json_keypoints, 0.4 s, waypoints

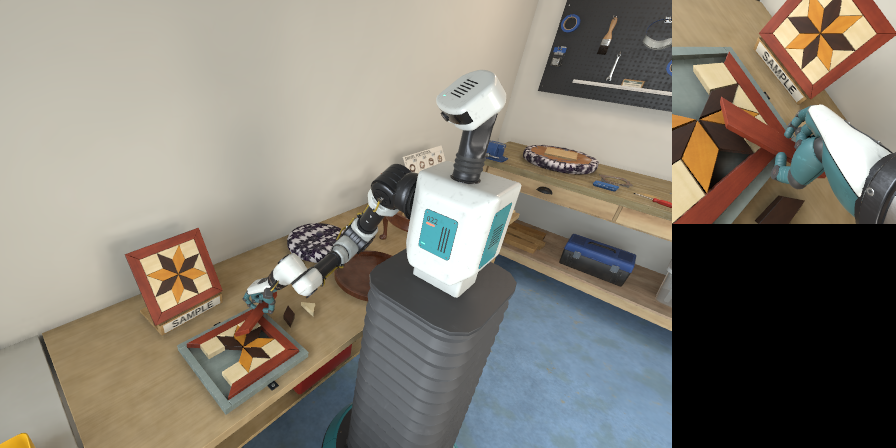R 295 -435 60, -1 0 -100, 41 -91 0, 14, tips 17 26 107, 18 66 108, 7 45 63, -10 43 56, -22 42 50. Base. Camera 781 324 884, -64 -60 -48, -71 70 7
{"arm": {"points": [295.5, -435.3, 180.3, 287.5, -419.6, 60.4, 301.5, -450.8, 60.3], "thumb": [17.1, 26.4, 106.8], "index": [17.6, 66.4, 108.1], "middle": [6.6, 44.8, 62.8], "ring": [-10.1, 43.4, 55.5], "little": [-22.0, 42.0, 50.5]}, "base": [0.0, 0.0, 0.000]}

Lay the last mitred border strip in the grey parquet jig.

{"arm": {"points": [352.9, -395.7, 180.3, 345.1, -389.3, 60.3, 360.7, -401.8, 60.3], "thumb": [17.2, 31.9, 103.9], "index": [18.6, 60.5, 105.3], "ring": [-10.2, 43.7, 55.3], "little": [-21.6, 42.0, 50.5]}, "base": [0.0, 0.1, 0.000]}
